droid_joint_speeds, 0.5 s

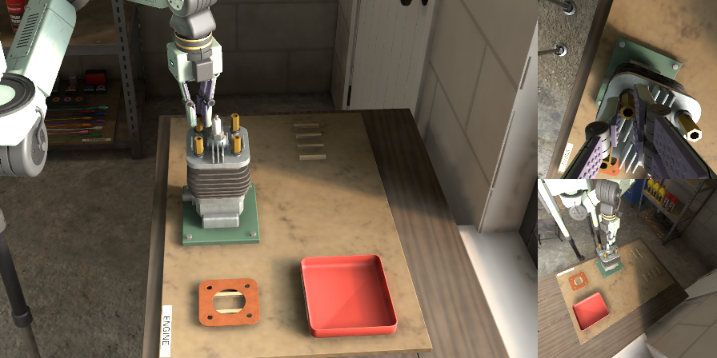R joints -82 113 61 120 54 101 -160, 557 72 237, 0 -1 -100, 93 37 0, 11. Torso joints 618. Base. Camera 593 -1036 1005, 7 76 -64, 100 -7 2

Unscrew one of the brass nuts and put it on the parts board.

[-0.01, 0.00, 0.00, 0.01, 0.00, -0.01, -0.08, 0.82, 0.001, 0.000, 0.000, 0.000]
